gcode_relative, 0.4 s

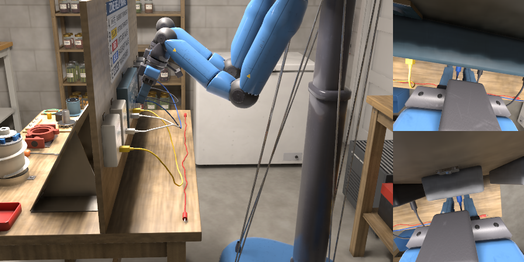R 547 -295 204, 36 0 -93, 1 -100 0, 26. L 542 10 203, 41 0 -91, 1 -100 0, 27. Base. Camera 385 1402 601, -2 -94 -35, -100 2 1

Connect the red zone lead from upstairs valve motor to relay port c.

T1 G91 G1 X-44.2 Y-7.2 Z19.6 A-0.3 B-2.4 C-7.6 S21.3
T2 G91 G1 X-17.9 Y1.6 Z17.2 A0.1 B-0.2 C1.2 S26.5
